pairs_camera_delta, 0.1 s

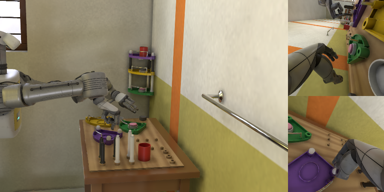R -163 162 1871, -3 97 24, 98 7 -19, 0, tips 22 48 87, 19 51 134, 6 47 80, -11 43 72. L -59 89 2207, 78 63 -2, -15 21 97, 64, tips 12 -11 134, 26 -91 136, 7 -90 136, -11 -43 72. Base. Camera 663, 3 -98 -22

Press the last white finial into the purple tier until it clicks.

R: position x=-12 y=+15 z=-25 rotation rx=-1.4 ry=+9.9 rz=+2.4 thumb thumb_x=+0 thumb_y=+0 thumb_z=+0 index index_x=+0 index_y=+2 index_z=+1 middle middle_x=+0 middle_y=+0 middle_z=-1 ring ring_x=+0 ring_y=+0 ring_z=+0 | L: position x=+0 y=+0 z=+0 grip=+1 thumb thumb_x=+0 thumb_y=+1 thumb_z=+0 index index_x=+0 index_y=+0 index_z=+0 middle middle_x=+0 middle_y=+0 middle_z=+0 ring ring_x=+0 ring_y=+0 ring_z=+0 | base forward=+0 left=+0 turn_left=+0.0
